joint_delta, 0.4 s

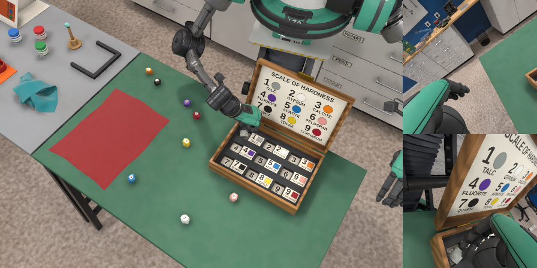R joints 25 27 -33 109 71 -98 -69, 346 -61 70, 1 0 -100, -47 88 0, 0, tips 15 40 124, 24 51 125, 6 51 125, -10 40 66, -21 39 59. L joints 25 51 1 111 55 -86 7, 503 347 233, 1 0 -100, -98 18 -1, 96, tips 15 12 123, 21 -106 124, 4 -106 125, -13 -107 122, -28 -104 102. Torso joints 284. Base. Camera 1065 26 1122, -51 -18 -84, -33 95 0

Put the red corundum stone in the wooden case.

R453562567559531507528537t500477500i500521501m500524500r500501500l500500500 L500500500501500500501500 B500500500
